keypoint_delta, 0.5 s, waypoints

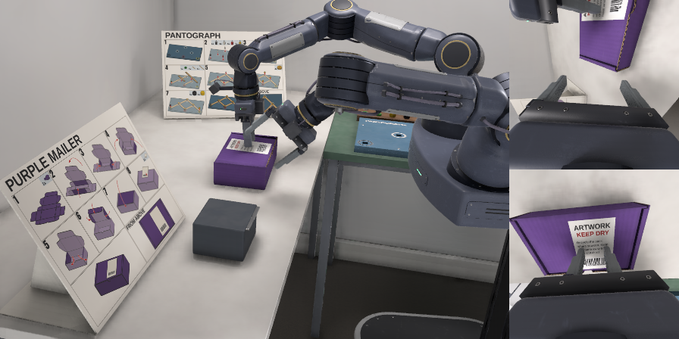R 10 593 1474, 10 99 -1, 17 0 99, 36. L 47 551 1321, -71 70 12, 69 72 -12, 103. Base. Camera 677, 2 42 91, 100 -4 0

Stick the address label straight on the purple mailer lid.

R501510500499500500499500500 L490495475514507499498503501 B500500500
